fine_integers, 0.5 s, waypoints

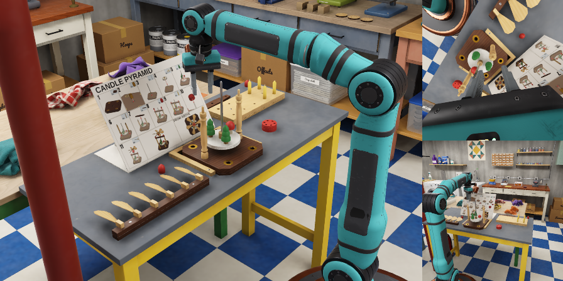R 590 75 265, 0 0 -100, 57 82 0, 39. Base. Camera -463 1129 904, 61 -63 -48, -73 -68 -3
58994,7469,26457,9346,29964,4,3897,0,0,0

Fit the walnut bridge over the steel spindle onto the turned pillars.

67241,-2386,25569,12688,28762,-24,4085,-20,-8,1
